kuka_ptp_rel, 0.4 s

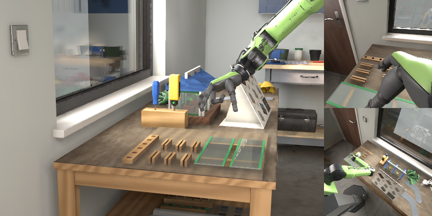R joints -22 48 114 -60 115, 432 -414 168, 53 18 -83, 32 -95 -1, 96, tips 15 -9 124, 24 102 126, 7 102 126, -10 40 66. Torso joints 848. Base. Camera 1750 226 451, -82 -54 -19, -55 84 0

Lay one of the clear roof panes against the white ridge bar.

PTP_REL {A1 0.00, A2 0.08, A3 0.01, A4 -0.01, A5 0.07}
SET_torso({t1 -40.1})
